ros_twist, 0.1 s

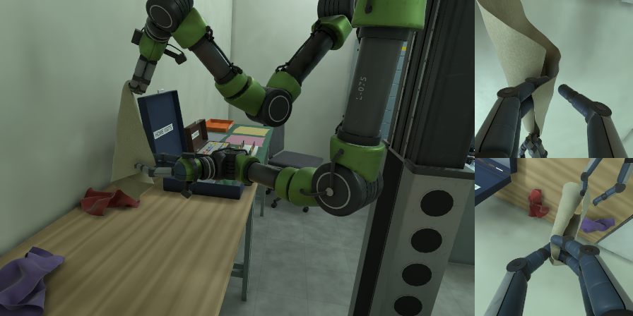R 598 51 1283, 46 -12 -88, -39 86 -32, 0, tips 0 -2 145, 12 4 147, -12 4 147. L 568 99 1091, 99 11 4, -11 99 0, 13, tips 0 15 146, 12 -14 147, -12 -14 146. Base. Camera 209 767 1356, 16 -94 -31, -98 -18 5

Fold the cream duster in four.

right_twist: {linear: {x: 0.000, y: 0.000, z: 0.000}, angular: {x: 0.00, y: 0.00, z: 0.00}}
right_gripper: {position: 0.000}
right_thumb: {thumb_x: 0.000, thumb_y: 0.000, thumb_z: 0.000}
right_index: {index_x: 0.000, index_y: 0.000, index_z: 0.000}
right_middle: {middle_x: 0.000, middle_y: 0.000, middle_z: 0.000}
left_twist: {linear: {x: 0.000, y: 0.000, z: 0.000}, angular: {x: 0.00, y: 0.00, z: 0.00}}
left_gripper: {position: 0.013}
left_thumb: {thumb_x: 0.000, thumb_y: 0.000, thumb_z: 0.000}
left_index: {index_x: 0.000, index_y: 0.000, index_z: 0.000}
left_middle: {middle_x: 0.000, middle_y: 0.000, middle_z: 0.000}
cmd_vel: {linear: {x: 0.000, y: 0.000}, angular: {z: 0.00}}
